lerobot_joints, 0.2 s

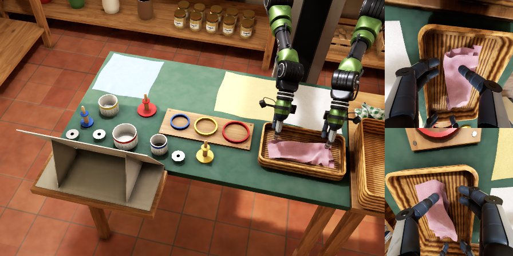R joints -14 18 63 -17 -38 -156, 649 -102 60, 10 0 -99, -99 0 -10, 37, tips 0 -27 146, 12 26 147, -12 26 146. L joints -16 19 62 -19 -38 -154, 650 86 60, 10 0 -99, 99 -1 10, 36, tips 0 27 145, 12 -26 147, -12 -26 147. Torso joints 816. Base. Camera 1642 -218 1187, -63 -13 -76, -22 97 1
{"right_j1.pos": -14.1, "right_j2.pos": 18.5, "right_j3.pos": 63.1, "right_j4.pos": -16.7, "right_j5.pos": -37.6, "right_j6.pos": -156.4, "right_grip.pos": 29, "right_thumb_x.pos": 0.0, "right_thumb_y.pos": -27.4, "right_thumb_z.pos": 145.5, "right_index_x.pos": 11.5, "right_index_y.pos": 26.3, "right_index_z.pos": 146.8, "right_middle_x.pos": -11.5, "right_middle_y.pos": 26.4, "right_middle_z.pos": 146.2, "left_j1.pos": -16.0, "left_j2.pos": 19.4, "left_j3.pos": 61.7, "left_j4.pos": -18.7, "left_j5.pos": -37.6, "left_j6.pos": -154.2, "left_grip.pos": 28, "left_thumb_x.pos": 0.0, "left_thumb_y.pos": 27.1, "left_thumb_z.pos": 145.4, "left_index_x.pos": 11.5, "left_index_y.pos": -25.9, "left_index_z.pos": 147.0, "left_middle_x.pos": -11.5, "left_middle_y.pos": -25.9, "left_middle_z.pos": 146.7, "t1.pos": 815.8, "forward.pos": 0.0, "left.pos": 0.0, "turn_left.pos": 0.0}

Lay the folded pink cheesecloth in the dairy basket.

{"right_j1.pos": -14.7, "right_j2.pos": 17.1, "right_j3.pos": 68.0, "right_j4.pos": -16.1, "right_j5.pos": -41.3, "right_j6.pos": -157.2, "right_grip.pos": 29, "right_thumb_x.pos": 0.0, "right_thumb_y.pos": -27.3, "right_thumb_z.pos": 145.6, "right_index_x.pos": 11.5, "right_index_y.pos": 26.6, "right_index_z.pos": 146.8, "right_middle_x.pos": -11.5, "right_middle_y.pos": 26.6, "right_middle_z.pos": 146.2, "left_j1.pos": -15.7, "left_j2.pos": 17.6, "left_j3.pos": 67.2, "left_j4.pos": -17.1, "left_j5.pos": -41.2, "left_j6.pos": -156.4, "left_grip.pos": 29, "left_thumb_x.pos": 0.0, "left_thumb_y.pos": 27.8, "left_thumb_z.pos": 145.0, "left_index_x.pos": 11.5, "left_index_y.pos": -25.8, "left_index_z.pos": 147.1, "left_middle_x.pos": -11.5, "left_middle_y.pos": -26.9, "left_middle_z.pos": 146.5, "t1.pos": 815.8, "forward.pos": 0.0, "left.pos": 0.0, "turn_left.pos": 0.0}
